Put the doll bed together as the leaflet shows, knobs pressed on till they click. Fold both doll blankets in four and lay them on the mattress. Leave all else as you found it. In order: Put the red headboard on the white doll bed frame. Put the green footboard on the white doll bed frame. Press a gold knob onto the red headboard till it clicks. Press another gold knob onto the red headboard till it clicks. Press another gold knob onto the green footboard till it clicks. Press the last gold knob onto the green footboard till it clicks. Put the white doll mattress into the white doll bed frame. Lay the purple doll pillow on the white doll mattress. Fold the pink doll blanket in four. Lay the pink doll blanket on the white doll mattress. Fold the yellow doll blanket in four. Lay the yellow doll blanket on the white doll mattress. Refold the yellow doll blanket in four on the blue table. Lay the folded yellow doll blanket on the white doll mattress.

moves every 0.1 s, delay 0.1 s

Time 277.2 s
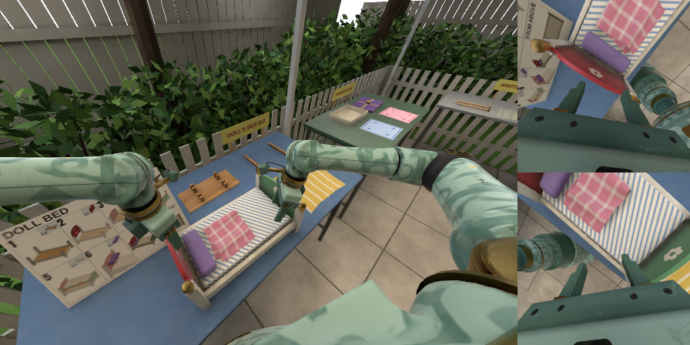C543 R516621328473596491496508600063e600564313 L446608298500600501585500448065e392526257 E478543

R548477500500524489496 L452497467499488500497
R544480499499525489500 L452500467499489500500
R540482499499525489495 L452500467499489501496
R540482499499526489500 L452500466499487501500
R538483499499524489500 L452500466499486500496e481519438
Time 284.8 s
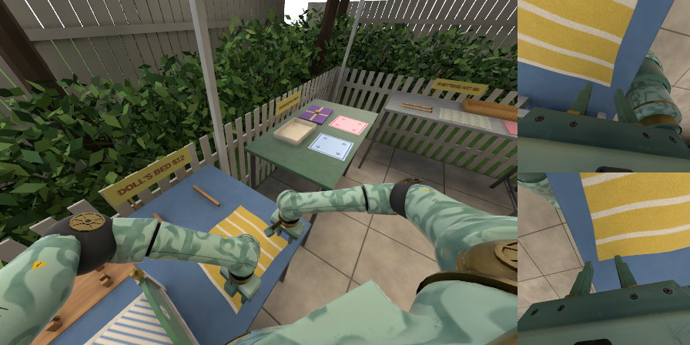C543 R527665327500600500422500563039e591582309 L487662280488598484578500438041e433569277 E478543

hold
L499501500
hold
hold
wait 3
L501499500
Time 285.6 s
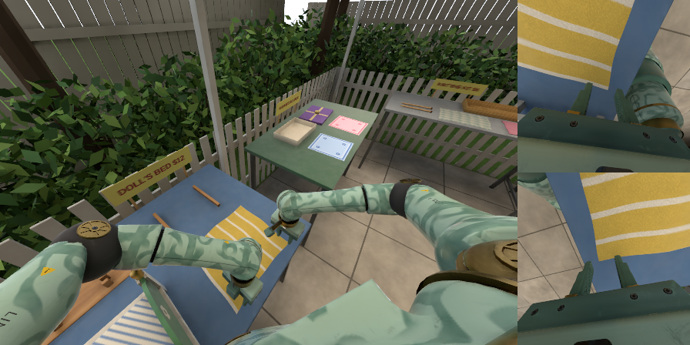C543 R527665327500600500422500563039e591582310 L488665279488598485578500437041e434573275 E478543

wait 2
L500500500
hold
R499502499 L500502500500501500500
R495510494500502500500 L500511501500503500500
R490518490500503500500 L500520502500503500500e504520492
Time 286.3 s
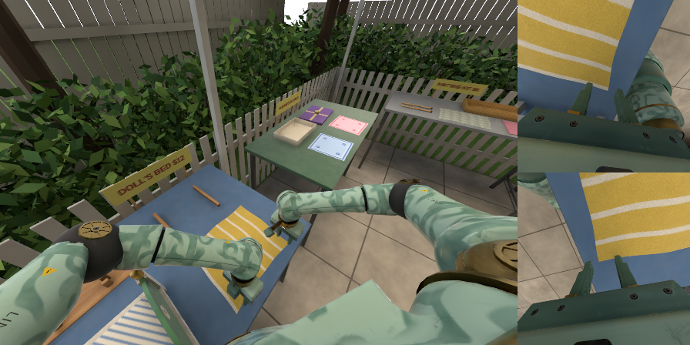C543 R527666327500600500423500563039e591582309 L489666280488598485577500436041e435573275 E478543

R492520493500502500500 L499521501500502500500e502525489
R497519497 L499518500e502519491
R499515499 L500513500e503512494
R500511499 L500509500
R500505499 L500505499
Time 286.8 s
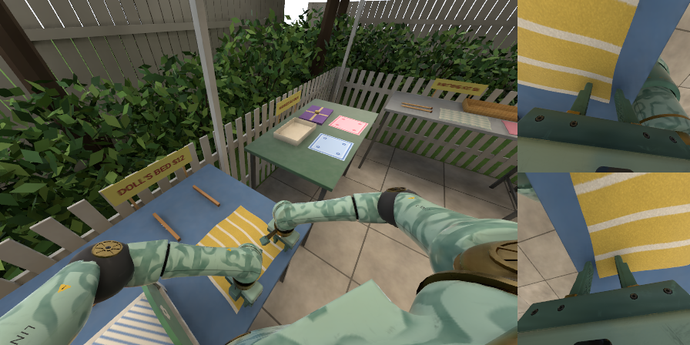C543 R524676324500600500425500566039e586588308 L489675280487598485576500435041e436582271 E478543

R500501500
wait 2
L500502500
L500504500
L500505500
hold
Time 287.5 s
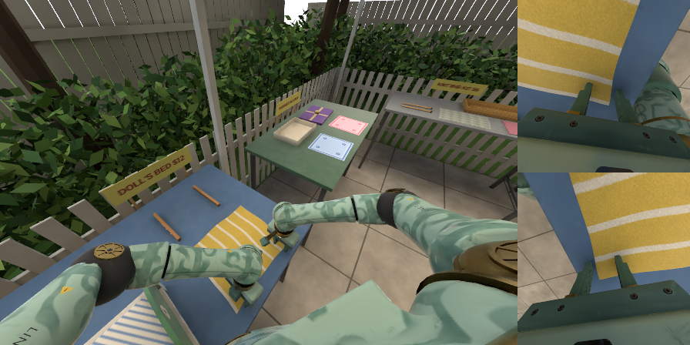C543 R524677324500600500424500565039e586588308 L489676281487598486576500435041e437583271 E478543

hold
R500502500500500500490 L500504500499500500489
R500502500500500500480 L499503500499500500479
R500503500 L499503501
R500502500499500500490 L499503500499501499490
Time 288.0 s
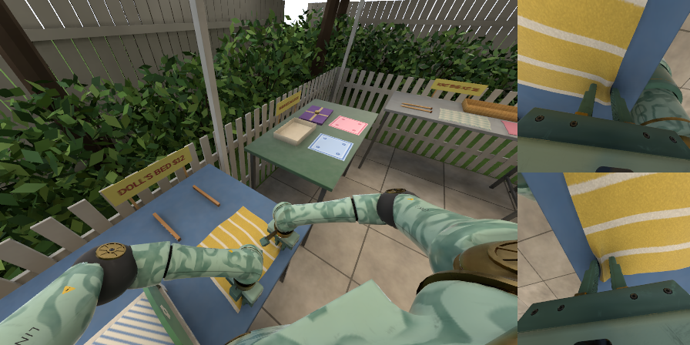C543 R524677325500600501424499565020e586588308 L488676281486598486576501435027e438583271 E478543

R500502501
R500503501499500499495 L499503499500500499495
R500503501500500499495 L499503500500499499495
L498503500499500500500
hold
